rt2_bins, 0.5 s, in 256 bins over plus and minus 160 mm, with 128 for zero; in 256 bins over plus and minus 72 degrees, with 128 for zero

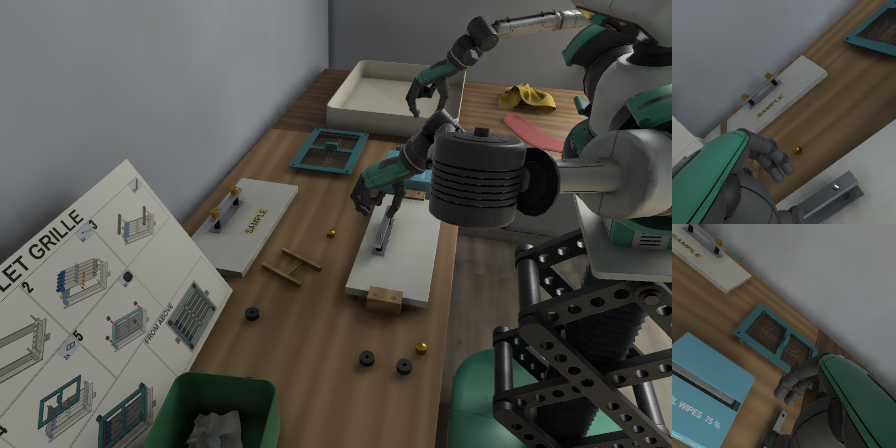R 410 -342 155, 0 -1 -100, 100 0 0, 34, tips 14 23 124, 24 71 126, 7 72 126, -10 40 66, -21 39 60. L 460 36 91, 3 0 -100, -100 4 -3, 33, tips 15 -23 124, 24 -70 125, 6 -70 126, -10 -40 66, -21 -39 60. Camera 334 862 638, 21 -79 -57, -97 -25 0

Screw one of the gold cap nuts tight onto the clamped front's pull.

0 128 128 128 128 128 128 165 128 128 128 128 128 128 128 128 128 128 128 128 128 128 128 189 122 110 127 130 129 168 128 128 128 128 128 128 128 128 128 128 128 128 128 128 128
